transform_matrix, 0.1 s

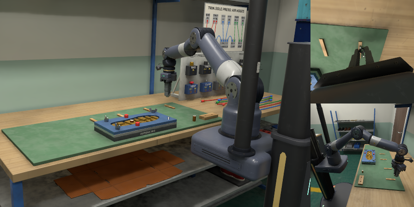R 683 -170 87, 0 0 -100, 36 -93 0, 18. Base. Camera -619 991 457, 75 -62 -24, -63 -78 4
matrix: 0.933 0.361 0.002 0.683 0.361 -0.933 0.001 -0.170 0.002 -0.001 -1.000 0.087; gripper: 0.018
base: 0.000 0.000 0.000

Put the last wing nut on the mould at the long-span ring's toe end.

matrix: 0.933 0.361 -0.001 0.642 0.361 -0.933 0.002 -0.134 0.000 -0.003 -1.000 0.106; gripper: 0.009
